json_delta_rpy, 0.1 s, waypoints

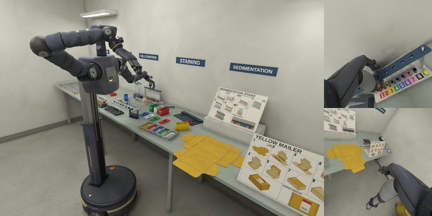R 425 -331 600, 0 0 -100, 100 0 0, 96, tips 15 -12 123, 21 106 124, 4 106 125, -13 107 122, -28 104 102. L 155 892 188, 2 -1 -100, -47 -88 0, 21, tips 15 -29 124, 24 -65 125, 6 -65 125, -10 -43 55, -22 -42 51. Base. Camera 836 -1223 777, -23 90 -36, 97 26 2

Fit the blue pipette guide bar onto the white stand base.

{"right": {"position": {"x": -0.4, "y": 0.2, "z": -0.3}, "thumb": {"thumb_x": 0.0, "thumb_y": 0.1, "thumb_z": 0.0}}, "left": {"position": {"x": 0.0, "y": -0.6, "z": 1.3}, "grip": 0.20, "thumb": {"thumb_x": 0.0, "thumb_y": 1.0, "thumb_z": 0.0}, "index": {"index_x": 0.0, "index_y": -1.0, "index_z": 0.0}, "middle": {"middle_x": 0.0, "middle_y": -1.0, "middle_z": 0.0}, "ring": {"ring_x": -0.1, "ring_y": -0.3, "ring_z": -0.2}, "little": {"little_x": 0.3, "little_y": 0.0, "little_z": 0.0}}}
